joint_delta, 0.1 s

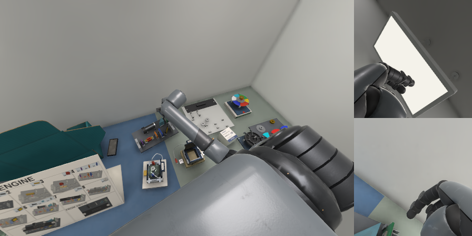R joints 6 14 -14 100 0 -69 29, 575 -235 955, -1 3 -100, 99 -16 -1, 25, tips 17 18 123, 26 75 125, 6 44 75, -13 40 67. L joints 26 32 40 135 -141 19 -77, 368 298 1714, 26 -60 76, -39 -78 -48, 96, tips 17 13 122, 29 -106 123, 6 -107 125, -18 -107 121. Torso joints 830. Base. Head -30 54. Camera 113 -36 1575, 51 -29 -81, -50 -87 0

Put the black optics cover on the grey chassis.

R504501503511504484497499t500500500i500500500m500500500r500500499 B500500500
